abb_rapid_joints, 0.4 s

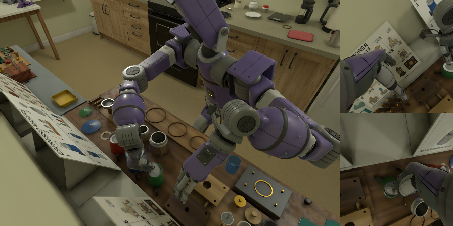R joints 111 -6 -88 56 89 -94 97, 486 131 111, -60 31 -74, 57 -48 -67, 0, tips 15 39 124, 23 50 126, 6 53 125, -10 43 56. L joints 97 82 -42 120 79 -85 36, 459 341 304, 0 0 -100, -100 0 0, 96, tips 15 12 123, 21 -106 124, 4 -106 125, -13 -107 122. Torso joints 413. Base. Camera 677 525 832, -42 -58 -70, -81 59 0
T_ROB_R: MoveAbsJ [110.8,-5.8,-88.4,56.2,88.8,-93.8,96.9], vmax, fine, tool0;
T_ROB_R: g_MoveTo 0.0;
T_ROB_R: Set_thumb [14.9,39.4,124.3];
T_ROB_R: Set_index [23.4,50.3,125.6];
T_ROB_R: Set_middle [5.6,53.2,125.0];
T_ROB_R: Set_ring [-10.1,43.2,55.6];
T_ROB_L: MoveAbsJ [97.0,81.6,-42.4,120.0,78.9,-85.5,35.5], vmax, fine, tool0;
T_ROB_L: g_MoveTo 96.0;
T_ROB_L: Set_thumb [15.1,12.0,123.1];
T_ROB_L: Set_index [21.1,-105.7,124.2];
T_ROB_L: Set_middle [4.0,-106.2,125.3];
T_ROB_L: Set_ring [-12.5,-106.9,121.5];
Set_torso [412.8];
Set_base [0.0,0.0,0.0];

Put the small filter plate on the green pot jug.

T_ROB_R: MoveAbsJ [110.0,-6.0,-88.7,55.7,88.1,-93.0,96.6], vmax, fine, tool0;
T_ROB_R: g_MoveTo 0.1;
T_ROB_R: Set_thumb [17.6,51.3,120.3];
T_ROB_R: Set_index [23.2,49.6,124.5];
T_ROB_R: Set_middle [6.0,49.3,123.0];
T_ROB_R: Set_ring [-10.0,43.3,55.6];
Set_base [-0.1,-0.1,0.0];
